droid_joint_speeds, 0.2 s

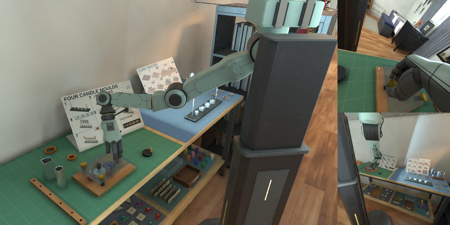R joints -74 49 38 34 -103 -113, 146 605 76, 0 0 -100, -98 -18 0, 27, tips 20 33 149, 31 79 150, 8 79 150, -13 49 79. Torso joints 730. Base. Camera -835 509 821, 87 -13 -47, -14 -99 3

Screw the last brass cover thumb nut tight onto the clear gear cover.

[0.00, -0.01, 0.02, 0.00, -0.01, 0.00, 0.77, 0.000, 0.000, 0.000, 0.000, 0.000, 0.000, 0.000, 0.000, 0.000, 0.000, 0.000, 0.000, 0.000, 0.000, 0.000, 0.00]
